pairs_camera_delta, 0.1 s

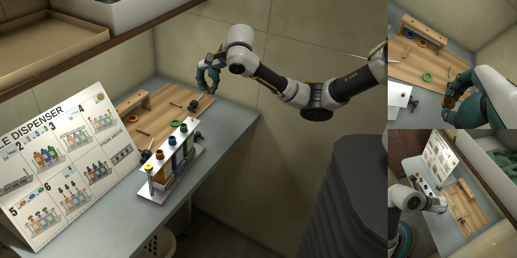R 48 -132 1095, 2 78 63, -68 -45 58, 19, tips 16 31 124, 23 65 125, 7 63 125, -10 43 56, -22 42 51. Base. Camera 808, 0 -77 -63

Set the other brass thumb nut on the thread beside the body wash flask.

position x=-28 y=+37 z=-6 rotation rx=-0.4 ry=-7.7 rz=-5.7 grip=-14 thumb thumb_x=+1 thumb_y=+11 thumb_z=-3 index index_x=-1 index_y=-5 index_z=-1 middle middle_x=+0 middle_y=-5 middle_z=-2 ring ring_x=+0 ring_y=+0 ring_z=+0 little little_x=+1 little_y=-1 little_z=+1 | base forward=+0 left=+0 turn_left=+0.0
